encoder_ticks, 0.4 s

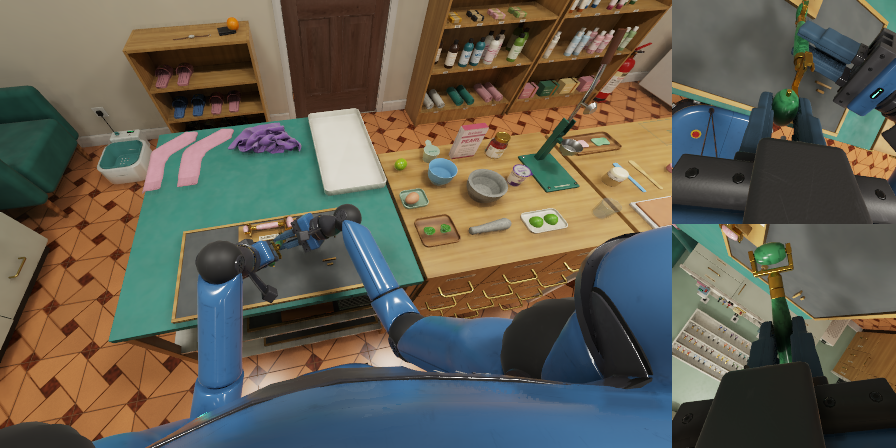R joints -12 10 88 55 -76 58, 526 59 137, 16 84 -52, -69 -28 -67, 17. L joints -17 -4 135 5 -104 34, 436 89 212, 42 -22 -88, 19 -93 32, 23. Torso joints 726. Base. Camera 98 -13 839, 54 -12 -83, -21 -98 0
1915,2166,3054,2673,1183,2710,17,1858,2005,3589,2105,867,2439,23,726,0,0,2048

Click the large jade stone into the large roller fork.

1884,2162,3065,2654,1190,2730,0,1866,2009,3566,2102,878,2408,12,726,0,0,2048
